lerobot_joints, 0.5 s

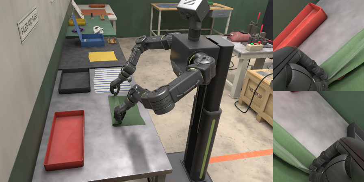R joints 62 60 -93 121 25 -64 80, 467 -212 37, 0 -1 -100, 100 -2 0, 2, tips 13 32 104, 20 45 106, 5 47 105, -8 35 49, -18 34 45. L joints 78 35 -110 116 29 -72 99, 469 82 37, -1 0 -100, -100 2 1, 2, tips 13 -32 104, 20 -45 106, 6 -47 105, -8 -35 49, -18 -34 45. Torso joints 770. Base. Camera 596 1143 822, -17 -85 -49, -98 19 3
{"right_j1.pos": 61.7, "right_j2.pos": 60.1, "right_j3.pos": -92.6, "right_j4.pos": 121.2, "right_j5.pos": 24.9, "right_j6.pos": -64.0, "right_j7.pos": 80.1, "right_grip.pos": 2, "right_thumb_x.pos": 13.2, "right_thumb_y.pos": 31.6, "right_thumb_z.pos": 104.4, "right_index_x.pos": 20.3, "right_index_y.pos": 45.2, "right_index_z.pos": 106.4, "right_middle_x.pos": 5.2, "right_middle_y.pos": 46.5, "right_middle_z.pos": 104.9, "right_ring_x.pos": -8.4, "right_ring_y.pos": 35.0, "right_ring_z.pos": 49.2, "right_little_x.pos": -18.0, "right_little_y.pos": 34.1, "right_little_z.pos": 44.7, "left_j1.pos": 77.6, "left_j2.pos": 35.4, "left_j3.pos": -110.4, "left_j4.pos": 116.2, "left_j5.pos": 28.7, "left_j6.pos": -72.0, "left_j7.pos": 98.7, "left_grip.pos": 2, "left_thumb_x.pos": 12.9, "left_thumb_y.pos": -31.5, "left_thumb_z.pos": 104.3, "left_index_x.pos": 19.9, "left_index_y.pos": -45.1, "left_index_z.pos": 106.4, "left_middle_x.pos": 5.8, "left_middle_y.pos": -47.0, "left_middle_z.pos": 104.8, "left_ring_x.pos": -8.4, "left_ring_y.pos": -34.7, "left_ring_z.pos": 49.3, "left_little_x.pos": -18.1, "left_little_y.pos": -34.2, "left_little_z.pos": 44.7, "t1.pos": 769.8, "forward.pos": 0.0, "left.pos": 0.0, "turn_left.pos": 0.0}

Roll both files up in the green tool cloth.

{"right_j1.pos": 61.9, "right_j2.pos": 65.8, "right_j3.pos": -94.4, "right_j4.pos": 132.5, "right_j5.pos": 22.4, "right_j6.pos": -67.9, "right_j7.pos": 83.6, "right_grip.pos": 40, "right_thumb_x.pos": 12.4, "right_thumb_y.pos": 17.4, "right_thumb_z.pos": 104.1, "right_index_x.pos": 20.3, "right_index_y.pos": 62.2, "right_index_z.pos": 105.4, "right_middle_x.pos": 4.9, "right_middle_y.pos": 61.6, "right_middle_z.pos": 105.0, "right_ring_x.pos": -8.5, "right_ring_y.pos": 33.8, "right_ring_z.pos": 54.3, "right_little_x.pos": -18.4, "right_little_y.pos": 33.6, "right_little_z.pos": 48.4, "left_j1.pos": 82.5, "left_j2.pos": 35.5, "left_j3.pos": -115.8, "left_j4.pos": 127.5, "left_j5.pos": 28.3, "left_j6.pos": -78.4, "left_j7.pos": 107.1, "left_grip.pos": 40, "left_thumb_x.pos": 12.6, "left_thumb_y.pos": -17.0, "left_thumb_z.pos": 104.3, "left_index_x.pos": 20.3, "left_index_y.pos": -61.9, "left_index_z.pos": 105.2, "left_middle_x.pos": 5.6, "left_middle_y.pos": -61.1, "left_middle_z.pos": 105.1, "left_ring_x.pos": -8.4, "left_ring_y.pos": -33.9, "left_ring_z.pos": 55.9, "left_little_x.pos": -17.6, "left_little_y.pos": -33.3, "left_little_z.pos": 50.3, "t1.pos": 769.4, "forward.pos": 0.1, "left.pos": 0.2, "turn_left.pos": 0.0}
